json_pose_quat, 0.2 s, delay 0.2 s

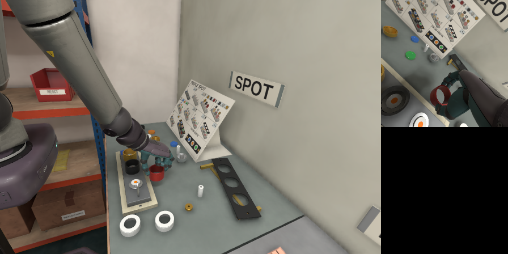R 435 -3 77, 1 0 -100, 98 19 1, 46, tips 15 16 124, 23 77 125, 6 77 125, -10 40 58, -21 40 53. Base. Camera 320 -479 472, 40 81 -43, 91 -40 7
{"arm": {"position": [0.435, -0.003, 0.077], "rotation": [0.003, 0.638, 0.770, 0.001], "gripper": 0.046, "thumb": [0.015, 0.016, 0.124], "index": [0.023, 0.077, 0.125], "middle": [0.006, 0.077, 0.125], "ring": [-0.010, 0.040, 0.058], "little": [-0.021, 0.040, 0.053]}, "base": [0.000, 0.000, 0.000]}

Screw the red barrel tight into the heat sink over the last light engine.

{"arm": {"position": [0.366, -0.002, 0.087], "rotation": [0.001, 0.564, 0.826, 0.004], "gripper": 0.031, "thumb": [0.016, 0.038, 0.119], "index": [0.022, 0.065, 0.123], "middle": [0.006, 0.065, 0.122], "ring": [-0.010, 0.041, 0.056], "little": [-0.021, 0.041, 0.051]}}
